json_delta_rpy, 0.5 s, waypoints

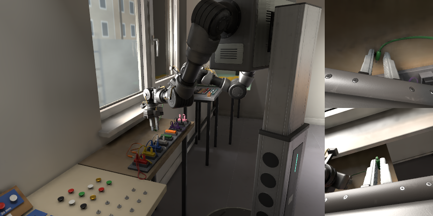R 609 -35 940, 66 20 -73, 34 -94 5, 8. L 543 129 756, -13 1 -99, -10 -99 0, 22. Base. Camera -423 926 1235, 72 -64 -27, -67 -74 -2

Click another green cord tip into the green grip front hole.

{"right": {"grip": 0.00}, "left": {"position": {"x": 0.1, "y": 0.0, "z": -2.9}, "rotation": {"roll": -0.1, "pitch": 0.6, "yaw": -0.1}, "grip": 0.00}}
